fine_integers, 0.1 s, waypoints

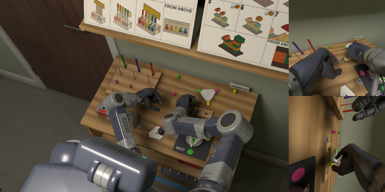R 577 -10 51, 45 -54 -71, 77 64 0, 12, tips 15 28 125, 16 66 125, 6 44 75, -10 41 66, -21 39 59. L 506 126 113, 0 -57 -82, -100 0 0, 9, tips 15 -30 124, 15 -64 126, 6 -43 74, -10 -41 66, -21 -39 59. Base. Camera -105 -265 1445, 41 30 -86, 38 -91 -14
57672,-976,5104,10179,21731,-4196,1182,1458,2784,12467,1552,6582,12498,624,4351,7456,-953,4053,6566,-2127,3927,5934,50647,12596,11289,18755,-18745,5823,862,1471,-2981,12436,1520,-6359,12564,622,-4326,7438,-967,-4053,6558,-2099,-3916,5943,0,0,0

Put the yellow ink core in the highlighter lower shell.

57763,-1156,4733,10175,21731,-4186,1145,1461,2776,12469,1477,6612,12595,618,4350,7383,-954,4051,6574,-2107,3930,5943,50628,12628,11209,18636,-18781,5874,859,1476,-2908,12438,1506,-6340,12557,607,-4351,7386,-970,-4047,6553,-2161,-3886,5952,6,-7,-3
